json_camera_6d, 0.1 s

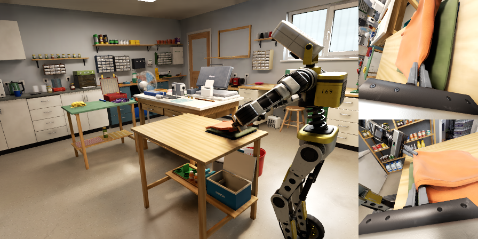R 547 13 1583, -71 50 -49, -63 -16 76, 4. L 385 52 1455, -5 30 95, 43 87 -25, 6. Base. Camera 549, -5 -96 -27
{"right": {"position": [0.547, 0.013, 1.583], "rotation": [-0.305, -0.849, -0.432, -0.630, -0.161, 0.760], "gripper": 0.004}, "left": {"position": [0.385, 0.052, 1.455], "rotation": [0.901, -0.398, 0.171, 0.430, 0.869, -0.246], "gripper": 0.006}, "base": [0.000, 0.000, 0.000]}

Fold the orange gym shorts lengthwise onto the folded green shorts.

{"right": {"position": [0.556, 0.025, 1.576], "rotation": [-0.294, -0.851, -0.435, -0.637, -0.165, 0.753], "gripper": 0.001}, "left": {"position": [0.394, 0.063, 1.447], "rotation": [0.897, -0.407, 0.171, 0.439, 0.861, -0.257], "gripper": 0.006}, "base": [0.000, 0.000, 0.000]}
